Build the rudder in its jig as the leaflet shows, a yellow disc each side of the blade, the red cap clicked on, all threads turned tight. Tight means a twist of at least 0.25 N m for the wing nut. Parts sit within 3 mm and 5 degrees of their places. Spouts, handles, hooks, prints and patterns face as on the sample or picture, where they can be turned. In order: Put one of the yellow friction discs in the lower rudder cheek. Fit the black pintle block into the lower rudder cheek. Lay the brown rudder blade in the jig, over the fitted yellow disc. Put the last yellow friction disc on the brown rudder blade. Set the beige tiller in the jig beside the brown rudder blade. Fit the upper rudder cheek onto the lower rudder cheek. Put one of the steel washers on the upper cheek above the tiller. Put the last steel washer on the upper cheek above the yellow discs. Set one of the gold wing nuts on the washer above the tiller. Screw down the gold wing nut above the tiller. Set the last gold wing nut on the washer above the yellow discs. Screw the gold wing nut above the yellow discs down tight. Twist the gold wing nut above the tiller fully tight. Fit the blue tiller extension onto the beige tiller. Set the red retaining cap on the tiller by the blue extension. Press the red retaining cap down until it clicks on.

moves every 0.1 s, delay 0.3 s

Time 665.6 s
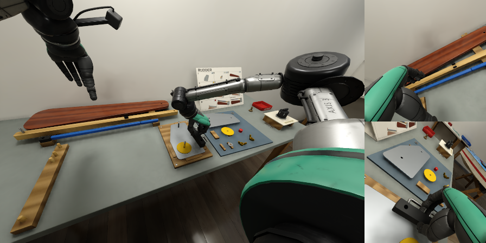C536 R522595356500600500592500539019t514529624i524563626m506563626r490543556l478542551e573518319 L432540336500600500558500419096t515512623i521394624m504394625r487393622l472396602e409525246 E465530

R501500500500500499500
hold
hold
hold
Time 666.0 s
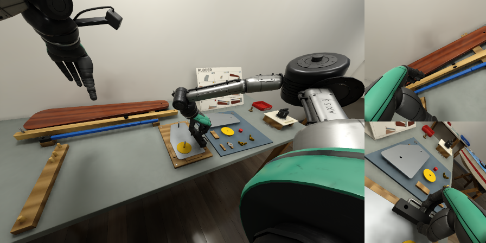C536 R524596357501600499592500538019t514529624i524563626m506563626r490543556l478542551e573518319 L432540336500600500558500419096t515512623i521394624m504394625r487393622l472396602e409525246 E465530

R500500500
R499502500
R499503500500500499500
R499502500
R500502499
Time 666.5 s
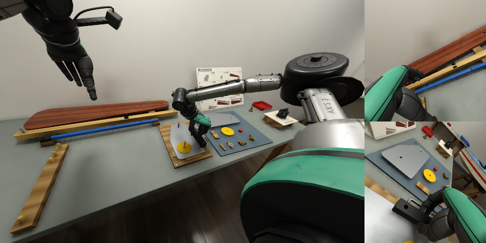C536 R524596357501600500592499538019t514529624i524563626m506563626r490543556l478542551e573518319 L432540336500600500558500419096t515512623i521394624m504394625r487393622l472396602e409525246 E465530

R501503499t503521493m499489495
R501503499
R501503500
R501503500
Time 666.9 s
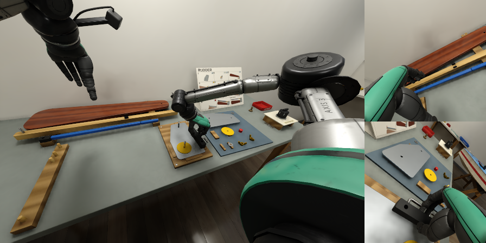C536 R523598357502600499592498538019t514529624i524563626m506563626r490543556l478542551e572518319 L432540336500600500558500419096t515512623i521394624m504394625r487393622l472396602e409525246 E465530

R500504500
R500506500
R500506500
R500506500e494497501
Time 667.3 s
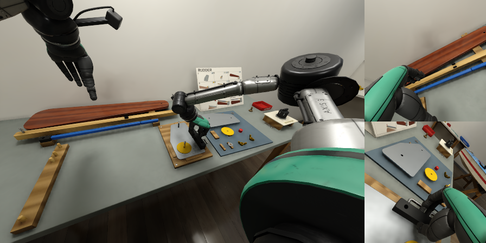C536 R524599357502600499592498538018t515529624i523562625m506563625r490543556l478542551e572519320 L432540336500600500558500419096t515512623i521394624m504394625r487393622l472396602e409525246 E465530

R500504500e494493500
R500502500e494494500
hold
hold
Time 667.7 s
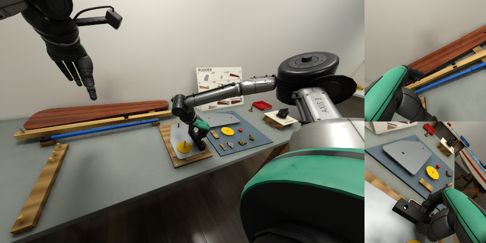C536 R524602357502600499592498538018t515529624i523562625m506563625r490543556l478542551e570519320 L432540336500600500558500419096t515512623i521394624m504394625r487393622l472396602e409525246 E465530

hold
Rt502516496i499492498m500492497
Rt501505499i500497499m500497499
Rt500499500i500501500m500501500
Rt500499500
Rt500499500i500502500m500502500
Rt500498500i500503500m500502500
Rt500495500i500507500m500507500r500499501l500499501
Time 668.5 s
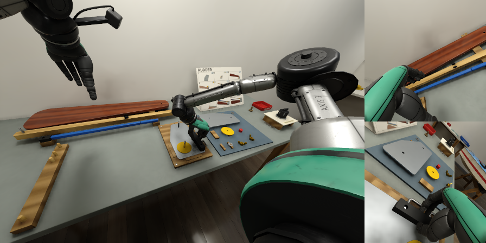C536 R524602357502600499592498538022t515527624i524564626m506564626r490543556l478542551e569517320 L432540336500600500558500419096t515512623i521394624m504394625r487393622l472396602e409525246 E465530

Rt501493500i500508500m500508500r500499504
Rt501496500l501498505
Ri500506500r500499507l501499504
hold
Ri501506500r500499505l501499503
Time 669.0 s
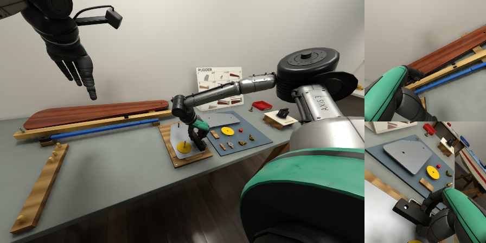C536 R524603357502600499592498538032t515522624i523568625m506570626r490542558l478541552e569517320 L432540336500600500558500419096t515512623i521394624m504394625r487393622l472396602e409525246 E465530

Rr500500502
Ri501506501l500499502
Rl500500502
R501499500i501506501
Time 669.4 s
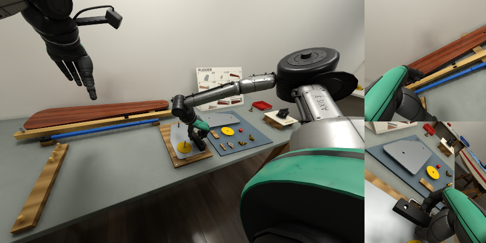C536 R524602357502600499592498538036t515521624i523570625m506573626r490540565l479539556e569517320 L432540336500600500558500419096t515512623i521394624m504394625r487393622l472396602e409525246 E465530

R501496500
R501488500i501506501
R501480500
R500473500i500498500
R500470500i499496500
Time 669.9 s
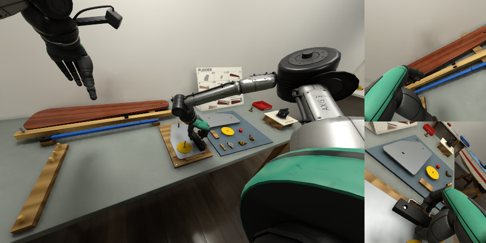C536 R524602357502600500592498538037t515521624i524573625m506573626r490541566l479539559e570517320 L432540336500600500558500419096t515512623i521394624m504394625r487393622l472396602e409525246 E465530

R500475500i499496500
R500484500
R500492500r500500501
hold
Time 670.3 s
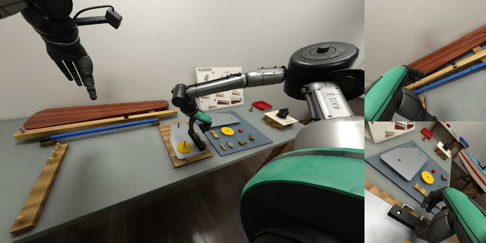C536 R524591357502600500592498538038t515521624i524575626m506573626r490541566l479539559e572513317 L432540336500600500558500419096t515512623i521394624m504394625r487393622l472396602e409525246 E465530

hold
hold
Rt500499501i500503500
Rt499486502i500518499m500510500r500499505l500500501
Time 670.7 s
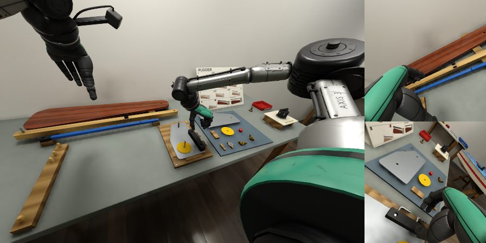C536 R524587357502600499592498538037t515521624i524573626m506573626r490541566l479539559e573512317 L432540336500600500558500419096t515512623i521394624m504394625r487393622l472396602e409525246 E465530

Rt500465497i499533495m500529497r498509528l500500515
Rt500453486i498546485m499545489r495542547l497520540
Rt500460482i497534486m498540486r495580534l492562539
Rt498477485i498519489r498572511l488582508
Rt500491492i499510493m499513492r502543493l493561485
